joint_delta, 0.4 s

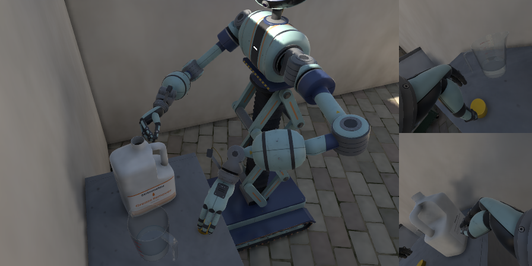R joints 48 11 -57 87 35 -31 87, 607 171 132, -1 94 -35, 100 2 1, 0, tips 14 41 124, 21 51 125, 4 49 125, -12 51 122. L joints 95 86 -109 110 38 -62 97, 517 537 84, 21 -1 -98, -62 -77 -13, 73, tips 15 -2 124, 21 -88 125, 4 -91 125, -12 -93 121. Torso joints 457. Camera 694 1029 902, -22 -71 -67, -95 31 -1

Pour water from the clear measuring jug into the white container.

Rt501504499i499497499m500500499r500501500 L420510500541239475936467t500482500i500518500m500518500r500518500
